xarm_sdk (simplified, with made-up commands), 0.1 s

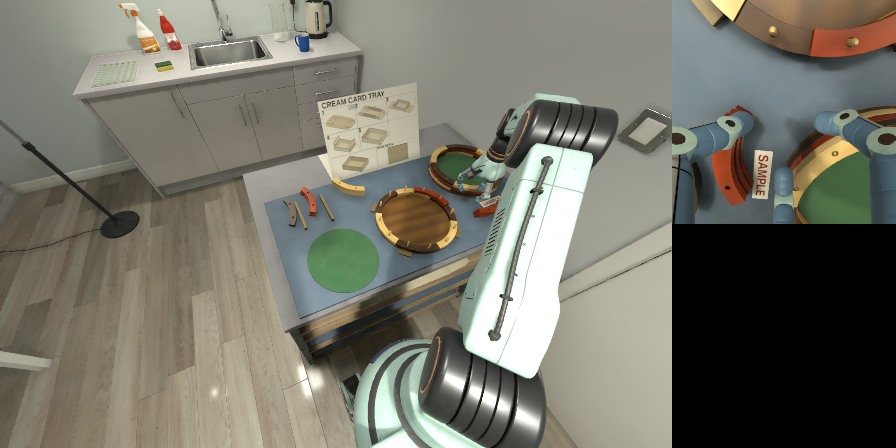R 413 -486 87, 0 2 -100, 92 -38 0, 58, tips 0 -37 147, 32 18 147, -32 18 146. Base. Head -22 53. Camera 38 182 696, 56 -23 -80, -37 -93 0
arm.set_servo_cartesian([412.8, -485.9, 87.3, -179.8, -0.9, 67.6])
arm.set_gripper_position(348)
arm.move_thumb(0.0, -37.2, 146.8)
arm.move_index(32.0, 18.4, 146.7)
arm.move_middle(-32.1, 18.5, 146.4)
base.move(0.0, 0.0, 0.0)
head.move(-22.0, 53.0)

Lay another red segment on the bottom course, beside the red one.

arm.set_servo_cartesian([378.7, -525.5, 85.9, -180.3, -0.3, 83.4])
arm.set_gripper_position(351)
arm.move_thumb(0.0, -38.2, 146.4)
arm.move_index(32.2, 18.6, 146.3)
arm.move_middle(-32.3, 18.5, 146.3)
